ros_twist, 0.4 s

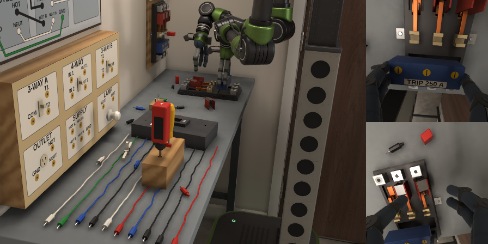R 380 -260 952, 2 -1 -100, -12 -99 0, 65, tips 0 -42 145, 12 41 147, -12 40 147. L 248 -184 930, -1 2 -100, -2 -100 -2, 113, tips 0 65 148, 12 -66 149, -12 -66 149. Base. Camera -35 1703 1492, 22 -90 -38, -97 -25 4

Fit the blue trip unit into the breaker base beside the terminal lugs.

right_twist: {linear: {x: -0.001, y: 0.000, z: 0.000}, angular: {x: 0.00, y: 0.00, z: 0.00}}
right_gripper: {position: 0.065}
right_thumb: {thumb_x: 0.000, thumb_y: 0.000, thumb_z: 0.000}
right_index: {index_x: 0.000, index_y: 0.000, index_z: 0.000}
right_middle: {middle_x: 0.000, middle_y: 0.000, middle_z: 0.000}
left_twist: {linear: {x: -0.002, y: -0.014, z: -0.028}, angular: {x: -0.01, y: -0.01, z: 0.03}}
left_gripper: {position: 0.098}
left_thumb: {thumb_x: 0.000, thumb_y: 0.000, thumb_z: 0.000}
left_index: {index_x: 0.000, index_y: 0.000, index_z: 0.000}
left_middle: {middle_x: 0.000, middle_y: 0.000, middle_z: 0.000}
cmd_vel: {linear: {x: 0.000, y: 0.000}, angular: {z: 0.000}}
